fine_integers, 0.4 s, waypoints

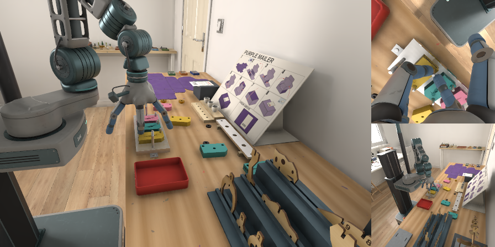R 367 -27 855, 0 0 -100, -2 100 0, 7, tips 0 -13 157, 97 0 156, 0 14 157, -97 0 156. Base. Camera 357 -639 1186, 23 86 -46, 97 -23 5
36732,-2698,85451,-265,31391,-41,734,0,-1280,15699,9727,0,15562,0,1354,15742,-9747,0,15605,0,0,0

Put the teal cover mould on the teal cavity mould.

41792,-5141,90517,-11,31404,-56,5964,0,-3899,15698,11991,0,14167,0,3971,15735,-12005,0,14152,-8,-1,1
